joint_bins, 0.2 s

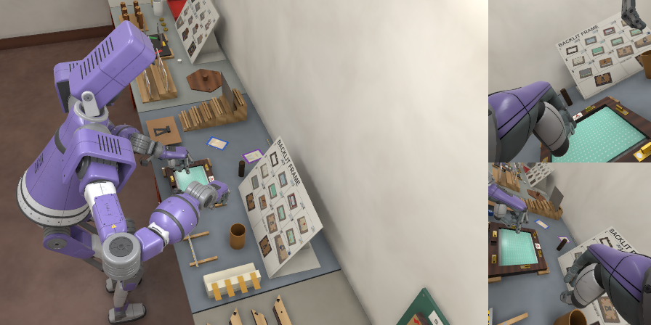R joints -9 89 25 129 90 -43 -9, 402 -251 183, 6 6 -100, 70 71 9, 16, tips 15 32 125, 21 62 126, 4 62 125, -13 63 121. L joints 23 25 -53 139 -26 -74 55, 365 4 84, 34 -21 -92, -93 7 -36, 0, tips 21 -44 81, 18 -46 124, 6 -43 75, -10 -40 66. Torso joints 443. Base. Camera 150 -1142 1388, 25 63 -73, 95 -32 4

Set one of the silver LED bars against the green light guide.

128 127 128 128 128 127 128 42 128 128 128 128 128 128 128 128 128 128 128 128 145 127 141 110 143 134 128 0 128 128 128 128 128 128 128 128 128 128 128 128 128 128 128 128
